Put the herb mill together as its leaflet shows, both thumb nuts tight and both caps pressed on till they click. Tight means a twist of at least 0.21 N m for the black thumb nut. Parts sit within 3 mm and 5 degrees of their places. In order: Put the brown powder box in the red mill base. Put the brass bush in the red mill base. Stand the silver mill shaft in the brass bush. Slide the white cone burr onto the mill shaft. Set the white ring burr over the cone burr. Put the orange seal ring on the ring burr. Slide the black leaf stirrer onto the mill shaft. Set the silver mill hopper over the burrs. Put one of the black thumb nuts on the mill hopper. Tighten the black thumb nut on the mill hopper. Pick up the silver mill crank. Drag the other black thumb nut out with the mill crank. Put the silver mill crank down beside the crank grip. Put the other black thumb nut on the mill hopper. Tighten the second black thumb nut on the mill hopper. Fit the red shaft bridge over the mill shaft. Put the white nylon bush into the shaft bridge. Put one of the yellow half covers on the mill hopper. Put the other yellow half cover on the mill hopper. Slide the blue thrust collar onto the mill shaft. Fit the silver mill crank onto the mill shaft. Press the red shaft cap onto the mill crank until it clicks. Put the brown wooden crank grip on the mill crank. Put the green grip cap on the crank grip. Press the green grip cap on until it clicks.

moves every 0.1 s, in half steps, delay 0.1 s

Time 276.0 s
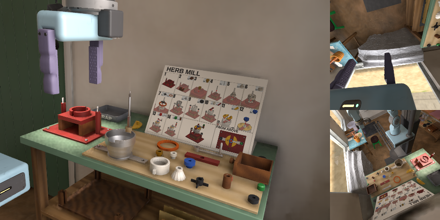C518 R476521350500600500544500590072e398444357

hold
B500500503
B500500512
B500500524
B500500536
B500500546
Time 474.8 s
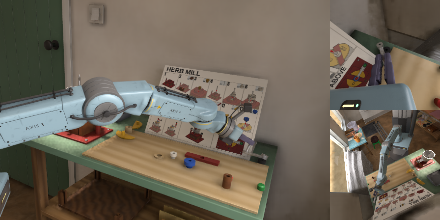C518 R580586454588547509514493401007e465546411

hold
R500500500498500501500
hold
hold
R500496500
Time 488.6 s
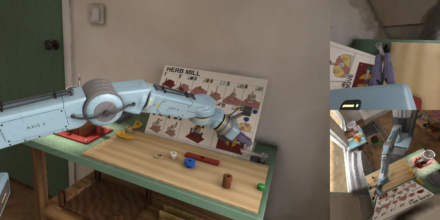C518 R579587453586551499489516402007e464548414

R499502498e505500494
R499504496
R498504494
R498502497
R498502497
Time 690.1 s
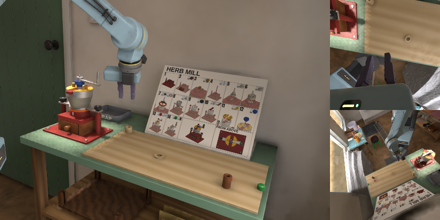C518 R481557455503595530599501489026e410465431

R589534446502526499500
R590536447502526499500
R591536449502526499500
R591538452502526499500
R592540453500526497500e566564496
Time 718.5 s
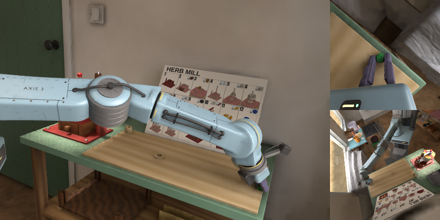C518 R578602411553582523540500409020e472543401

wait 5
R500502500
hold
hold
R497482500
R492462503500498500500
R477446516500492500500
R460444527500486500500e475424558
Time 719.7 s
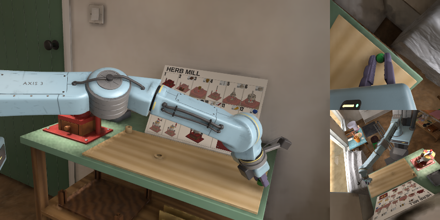C518 R577597412552582524542500409020e471539403

R440440541500482500500
R428440547501478502500
R420442550501474502500
R419444551501474502500
R415446554501474502500
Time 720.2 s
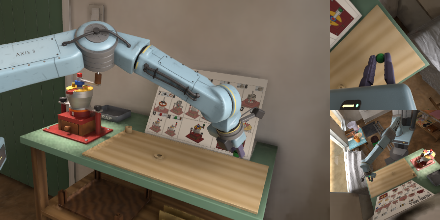C518 R559581423547581535559500419020e461514419

R415446554501472502500
R417448553501472502500
R415450554501472502500e444432521
R415452554501472502500
R414452555501472502500
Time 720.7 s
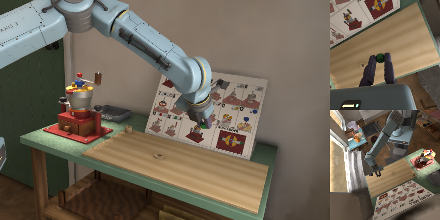C518 R536567438536581546578501437020e446492425

R414454555501472502500
R412456556501472502500
R411458554501472502500
R411460554501472502500
R411462557498470501500
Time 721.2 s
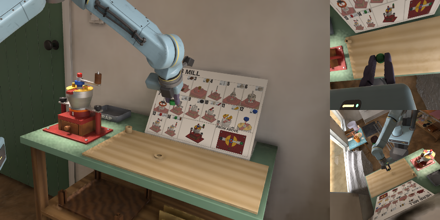C518 R512555453522580555591503460020e431475427

R409464556498470501500
R409466556501470502500
R409468556501470502500e447470499
R408470557501470502500
R408472557501472502500
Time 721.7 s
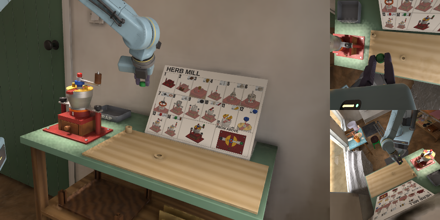C518 R487545469505581559599503487020e416464426

R408474557501470502500
R408478557500470503500
R411480554500472503500
R415482549501472502500
R432488539500478500500
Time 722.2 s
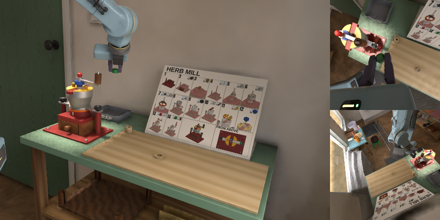C518 R462539484488580559599505514020e404458425

R454494528500486500500
R475496516500492500500
hold
hold
hold
hold
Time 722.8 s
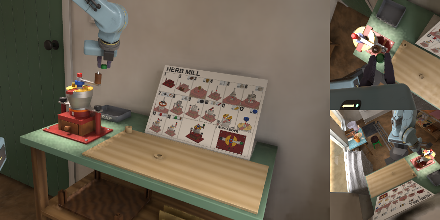C518 R453538489482580557597505524020e399457425

R485500511
R472502520502500499500
R472510520
R481520514502500499500
R490522510
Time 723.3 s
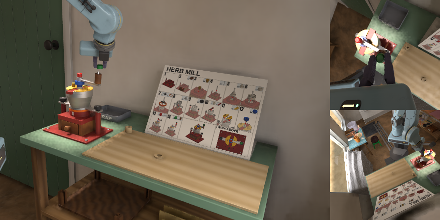C518 R448539493483580558597504524020e397457425

R495518504
R500510500
hold
hold
hold
R500500500500500500514
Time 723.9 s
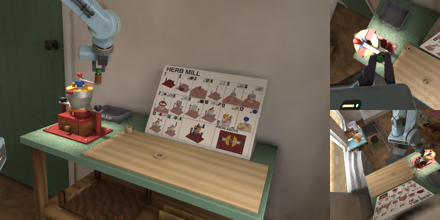C518 R447542493483580558597503524020e397458427

R500500500500500500507
hold
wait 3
R503500500
R506496501
R506482495
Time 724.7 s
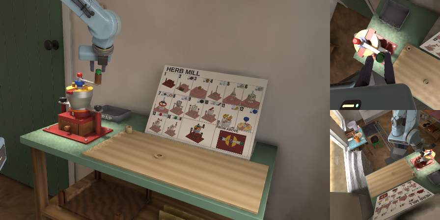C518 R447542493483580558597503524027e397458427

R505466489501500502500
R502450486502504513500e495488484
R501444484500508527500
R497454490500512542500
R497466492502514550540
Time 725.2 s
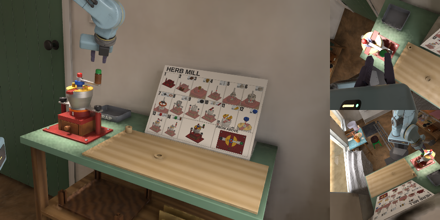C518 R448534491479578559597510522027e397456423

R496476498503516555540
R496482498504516556540
R498488497505516558535
R498492497502516558500
R498502497502516558500
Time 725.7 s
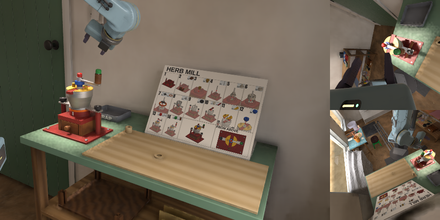C518 R447525489451556566580560508064e407459423

R499516498504516556500
R500538497504516556500
R499560498503516555500
R502582499503516555500
R503596498503516552500
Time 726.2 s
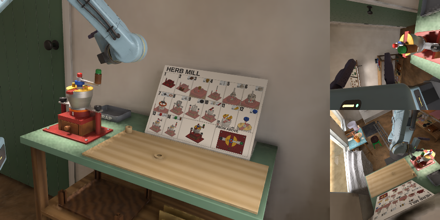C518 R447533489440525576539592500072e419467427

R503594498503512542500
R500580497501508532500e549566526
R499560498501506522500
R500540500501504514500
R502518499
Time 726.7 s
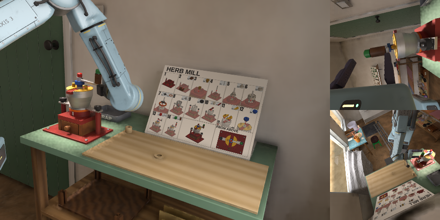C518 R447555488443502582503600500072e434485433

hold
hold
hold
R491500511
R484500522
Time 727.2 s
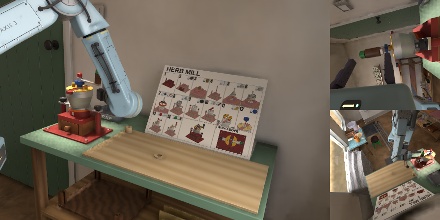C518 R447557488444500583500600500072e436487434

R480500524
R484500522500502500500
R487496519
R491494514
R495492506
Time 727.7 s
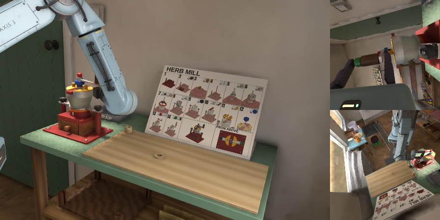C518 R443557493444500583500600500072e432487438

R500492503
R500494500
R500498500
hold
R500500500500500500460
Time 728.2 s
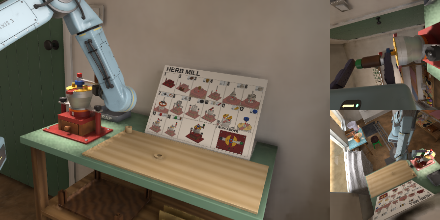C518 R442555495444500583500600500072e431485438

R500500500500500500460
R500500500500500500460
R500500500500500500460
R500500500500500500460
R500500500500500500460
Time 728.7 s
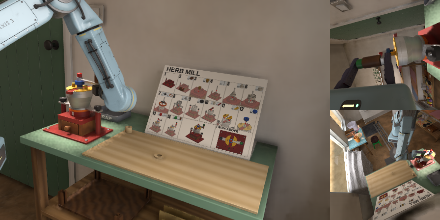C518 R442555495444500583500600500059e431485438

R502500499500500500460
hold
R500500500
hold
hold
hold
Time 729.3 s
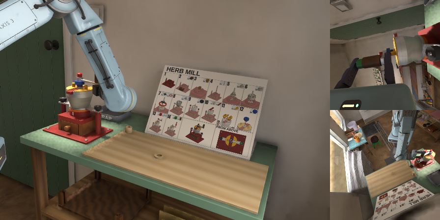C518 R442555495444500583500600500059e431485438

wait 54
R500500500500500500515
hold
hold
hold
hold
hold
R502508499
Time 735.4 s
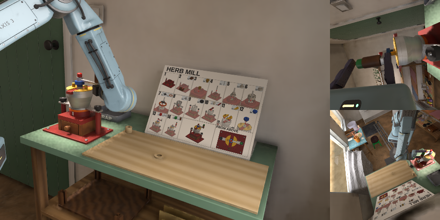C518 R442555495444500583500600500072e431485438

R504514495
R515510479
R525502460
R531492443
R528484433
